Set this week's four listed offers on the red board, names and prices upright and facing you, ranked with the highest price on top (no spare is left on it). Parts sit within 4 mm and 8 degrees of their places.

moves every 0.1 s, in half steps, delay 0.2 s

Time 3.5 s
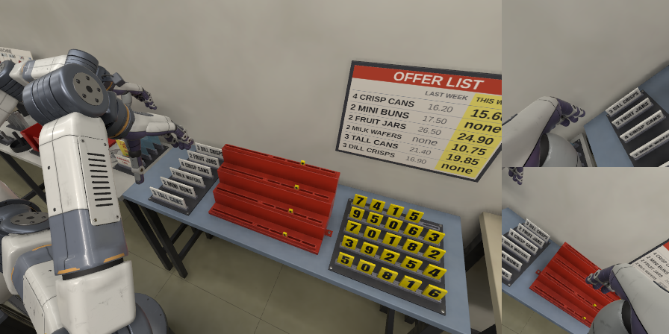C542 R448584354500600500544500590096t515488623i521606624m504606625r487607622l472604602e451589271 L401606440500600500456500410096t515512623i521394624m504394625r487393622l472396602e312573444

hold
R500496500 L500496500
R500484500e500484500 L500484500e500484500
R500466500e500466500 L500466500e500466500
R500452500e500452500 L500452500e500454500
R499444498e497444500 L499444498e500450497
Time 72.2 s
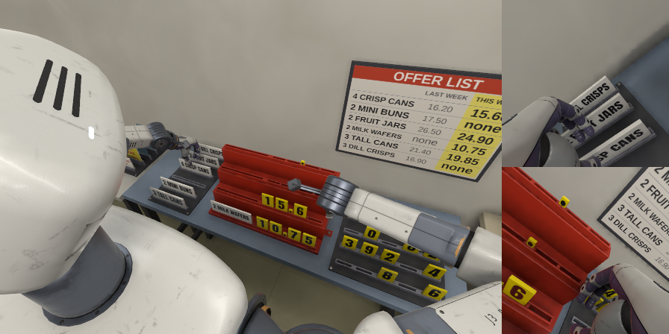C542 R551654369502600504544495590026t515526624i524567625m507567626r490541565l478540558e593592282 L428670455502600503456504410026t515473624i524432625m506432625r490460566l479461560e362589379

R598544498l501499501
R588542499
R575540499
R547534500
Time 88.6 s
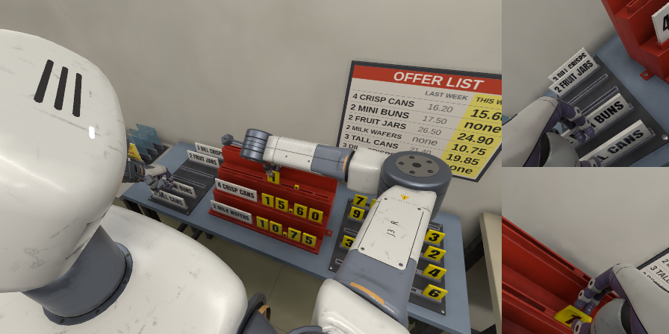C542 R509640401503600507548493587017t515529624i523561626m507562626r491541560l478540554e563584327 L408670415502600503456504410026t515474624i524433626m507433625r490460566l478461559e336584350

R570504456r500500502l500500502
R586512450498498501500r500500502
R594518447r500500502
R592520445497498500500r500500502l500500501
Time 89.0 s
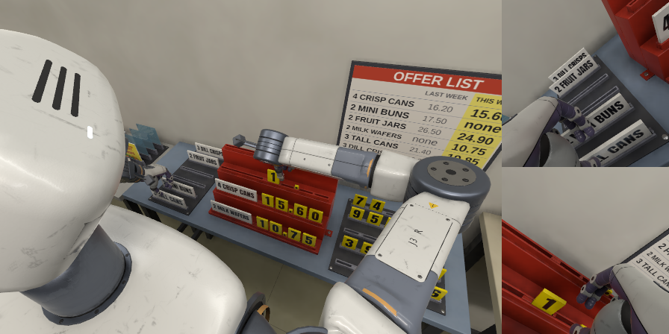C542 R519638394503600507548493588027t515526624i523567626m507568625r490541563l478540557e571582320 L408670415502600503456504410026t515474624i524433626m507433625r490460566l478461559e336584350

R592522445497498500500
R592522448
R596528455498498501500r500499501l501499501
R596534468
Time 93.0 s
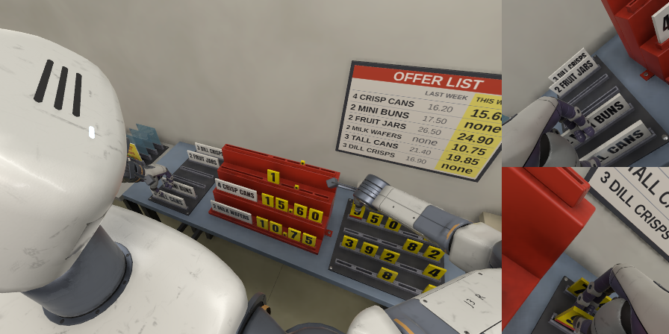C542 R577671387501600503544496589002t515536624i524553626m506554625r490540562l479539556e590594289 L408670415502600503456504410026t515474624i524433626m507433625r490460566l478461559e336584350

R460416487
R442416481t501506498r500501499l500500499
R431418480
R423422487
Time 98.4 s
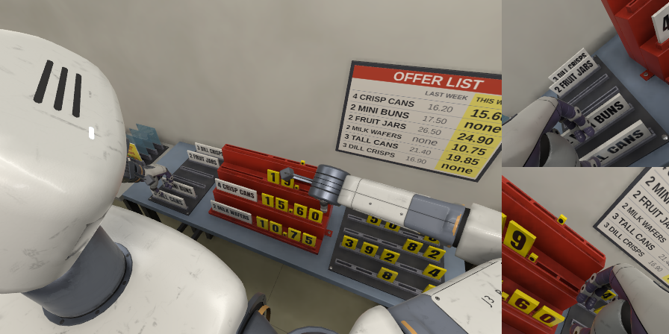C542 R546647369502600504547496588026t515526624i524568625m506567625r490540566l479539559e591583289 L408670415502600503456504410026t515474624i524433626m507433625r490460566l478461559e336584350

R577540427500496500500
R577542427
R576542425500498500500
R576544425500498500500
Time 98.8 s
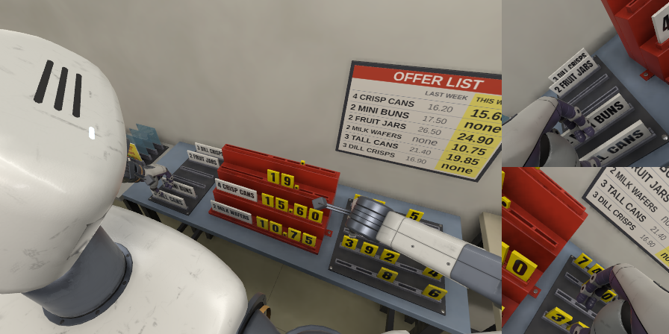C542 R563656353502600503545496589026t515526624i524568625m506567625r490540566l478539560e596586266 L408670415502600503456504410026t515474624i524433626m507433625r490460566l478461559e336584350

R569544433
R560542441
R540538461
R520530480
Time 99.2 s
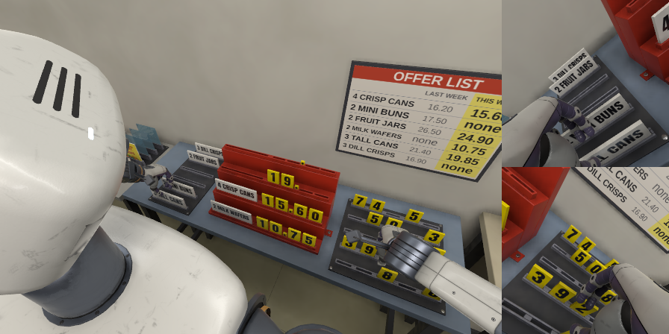C542 R577665338501600503544496590026t515526624i524568625m506567625r490540566l478539560e595586244 L408670415502600503456504410026t515474624i524433626m507433625r490460566l478461559e336584350

R507516496
hold
R500500500
hold
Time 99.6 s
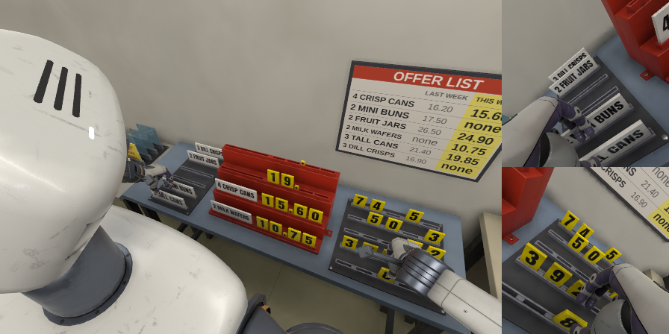C542 R582670334501600503544496590026t515526624i524568625m506567625r490540566l478539560e593587239 L408670415502600503456504410026t515474624i524433626m507433625r490460566l478461559e336584350

hold
R501508502t500504500i500495500m500495500
R501518502
R500526500t500504500i500495500
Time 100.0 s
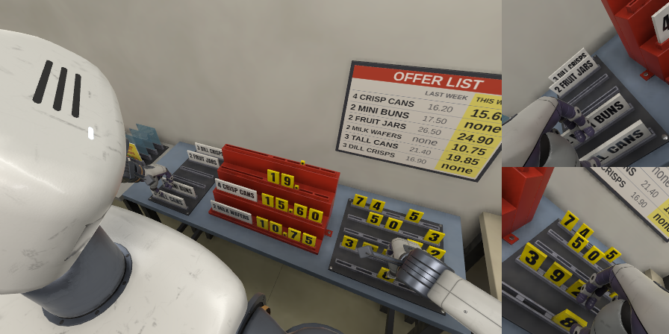C542 R582670334501600503544496590026t515526624i524567625m506567625r490540566l478539560e593587239 L408670415502600503456504410026t515474624i524433626m507433625r490460566l478461559e336584350

R502528499t500504500i500495500m500495500e503504516
R502522499i500495500m500495500e503498513
R501512502t500503500i500495500e502500509
Rt500504500i500494500m500495500
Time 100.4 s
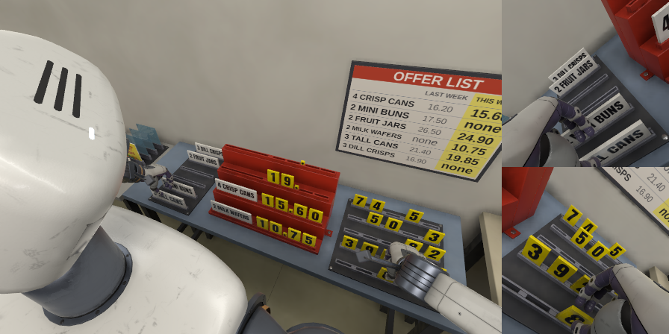C542 R582676334501600503544496590015t515531624i524561626m506561625r490540566l478539560e594588241 L408670415502600503456504410026t515474624i524433626m507433625r490460566l478461559e336584350

Rt500504500i500494500m500495500
Rt500504500i500494500m500495500
Rt500504500i500495500m500495500
Rt500503499i499498499m500499499l500500499
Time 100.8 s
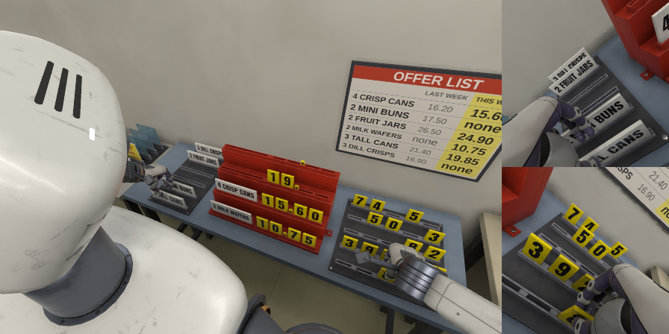C542 R582677334501600503544496590005t515535624i524554626m506555625r490540566l478539560e594588242 L408670415502600503456504410026t515474624i524433626m507433625r490460566l478461559e336584350

Rt500506498i499497498m500499498r500500497l500500498
R500490500i499498498l501500497
R500476500t501510497i500497498m500496499
R500454500t501509498r500500497l501501498
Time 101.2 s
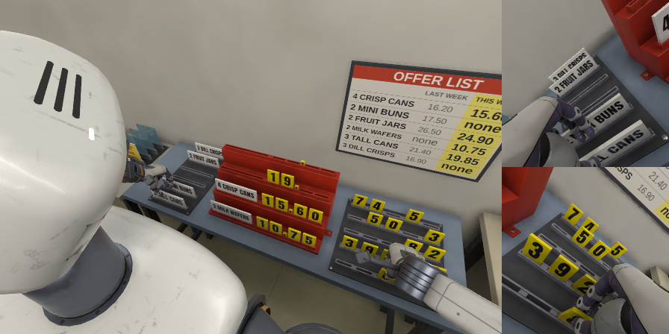C542 R582676334501600503544496590003t515534625i524551626m506553624r490540564l478539558e594588242 L408670415502600503456504410026t515474624i524433626m507433625r490460566l478461559e336584350

R497436500l500500498
R495432504
R489438512r500501498l500500498
R473448533
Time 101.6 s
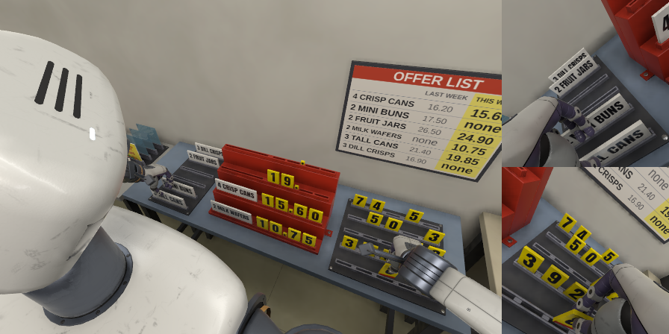C542 R582666334501600504544496590002t514534625i524549625m507553625r490540561l479540556e593585238 L408670415502600503456504410026t515474624i524433626m507433625r490460566l478461559e336584350

R454454554
R439460570
R434462577t503510498i499500500m499495498r499501499l500501499
R433462578e508490608
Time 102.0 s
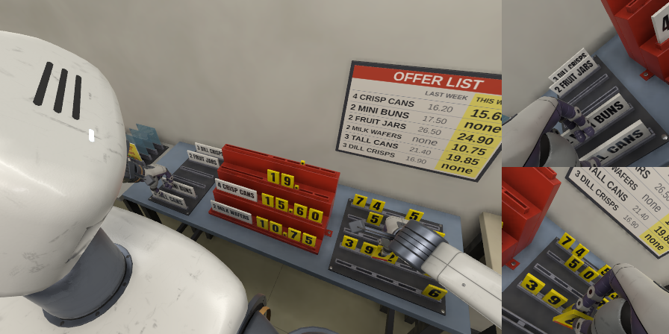C542 R575655342501600503544496590002t514534625i524549625m507553625r491541560l479540554e594584243 L408670415502600503456504410026t515474624i524433626m507433625r490460566l478461559e336584350

R431462577e501482612
R433464575502500499500
R431464577
R431466577
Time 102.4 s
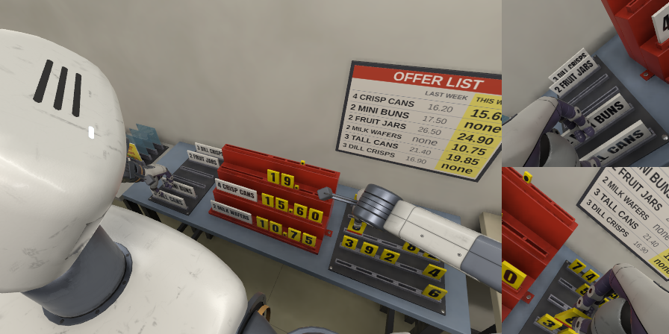C542 R561647358501600503544496590002t515535625i523551626m506552625r490542559l478541553e596582264 L408670415502600503456504410026t515474624i524433626m507433625r490460566l478461559e336584350

R430466578
R431470577
R431474577
R438482569
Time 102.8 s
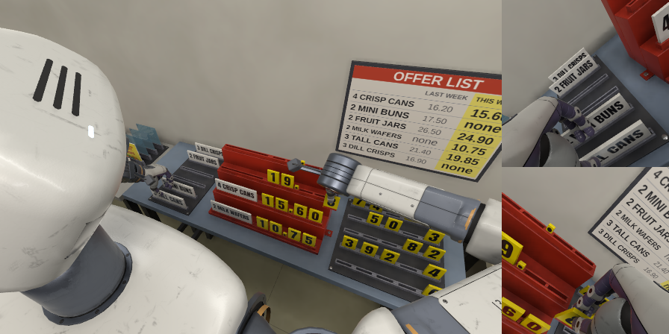C542 R546640375502600504544496590002t515535625i523551626m506552625r490542559l478541553e592580287 L408670415502600503456504410026t515474624i524433626m507433625r490460566l478461559e336584350

R449492557
R467506538503498500500
R484514519
R497512505
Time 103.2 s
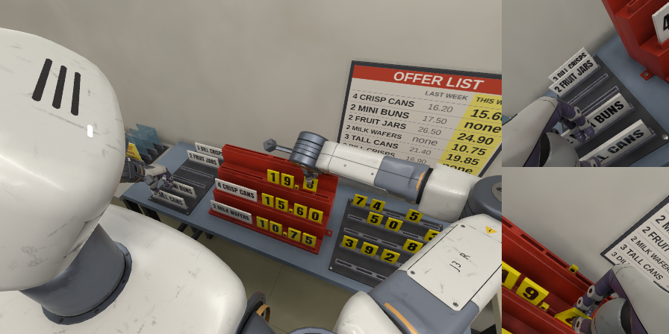C542 R534637388502600504544496590002t515535625i523551626m506552625r490542559l478541553e583579305 L408670415502600503456504410026t515474624i524433626m507433625r490460566l478461559e336584350

hold
R500500500
hold
hold
R502502506490504498500
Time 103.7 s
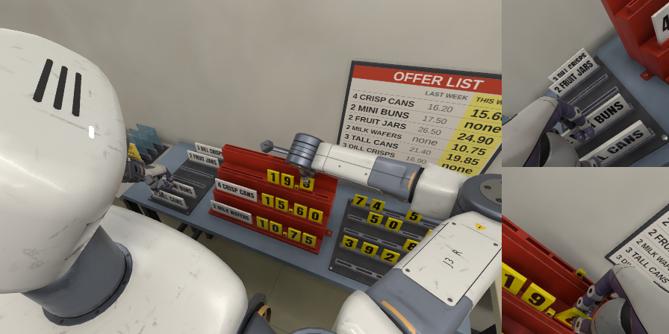C542 R533639390502600505544495590002t515535625i523551626m506552625r490542559l478541553e582580308 L408670415502600503456504410026t515474624i524433626m507433625r490460566l478461559e336584350

R503504510483506499500
R501506510486504499500
R500510503
R500514500
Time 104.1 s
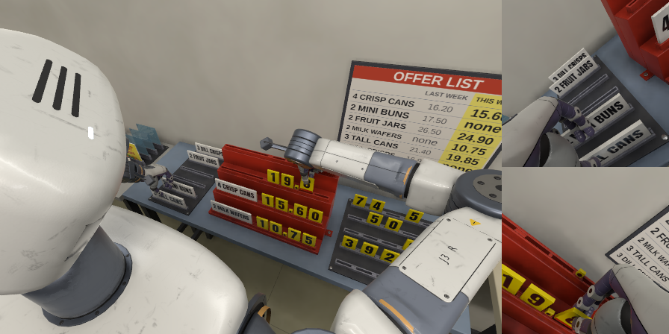C542 R534640391502600499546500589002t515535625i523551626m506552625r490542559l478541553e580579310 L408670415502600503456504410026t515474624i524433626m507433625r490460566l478461559e336584350

R500516497
R500514500
R498512501
hold
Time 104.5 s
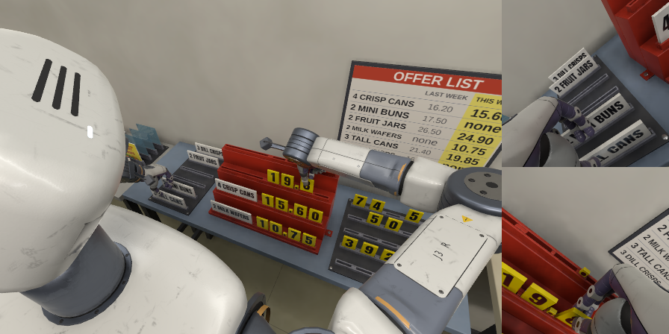C542 R534642391503600496546502589002t515535625i523551626m506552625r490542559l478541553e579580311 L408670415502600503456504410026t515474624i524433626m507433625r490460566l478461559e336584350

R500502500t501510497i500498499
hold
hold
R502500499t501507498i500499500m500497499
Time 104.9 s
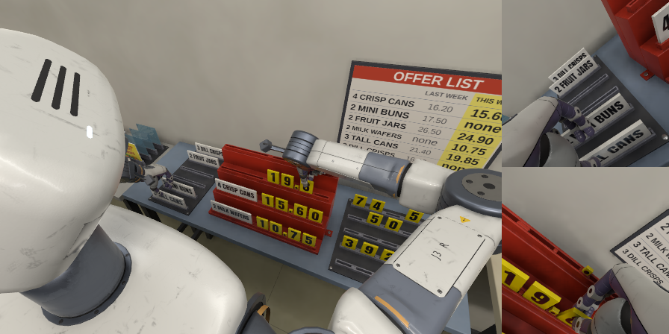C542 R533643391503600496546502589002t515535625i524551626m506552625r490542559l478541553e579581311 L408670415502600503456504410026t515474624i524433626m507433625r490460566l478461559e336584350

R500498497t500503499i500500501m500499499
R499492496t500499500i500502501m500501500
R499484496t500497500i500505501m500503500
R499470493t500495500i500506501m500505500
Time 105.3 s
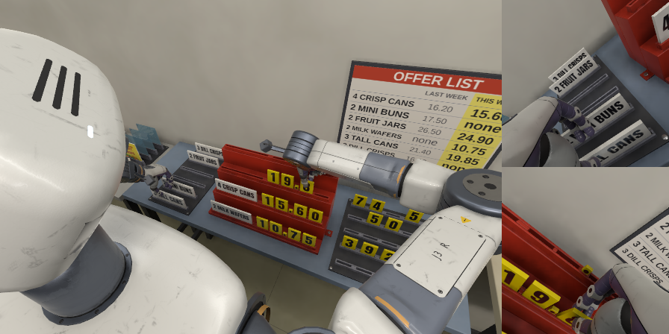C542 R533643391503600496546502589003t515534625i524552626m507552625r490542559l478541553e579581311 L408670415502600503456504410026t515474624i524433626m507433625r490460566l478461559e336584350

R507462486t500488499i500516499m500515500r500500502l500500502
R530472474t500493499i499513499m500513500
R557492462t500497499i500512499l501498503
R582510454503500500500i500503500r500500502l501498503e546500421
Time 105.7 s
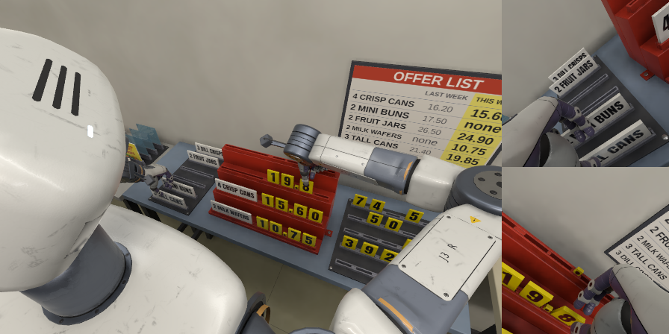C542 R534637388503600497546502589020t515526625i524561626m507562625r490542560l478541554e580578310 L408670415502600503456504410026t515474624i524433626m507433625r490460566l478461559e336584350

R597522454504498502500e547502407
R601536464504498502500t500501500r500500502l500499502e538516415
R598548480i500499499r500500502l500500502
R595562495503500500500r500500502
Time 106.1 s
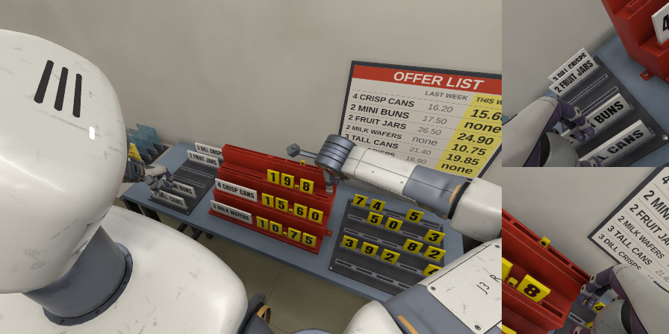C542 R552640380502600499545500589027t515525624i524568626m507567625r490542562l479539557e589578295 L408670415502600503456504410026t515474624i524433626m507433625r490460566l478461559e336584350

R595568506506498500500r500500502
R593572510506498500500
R590572510r500499501
R582570509503500500500
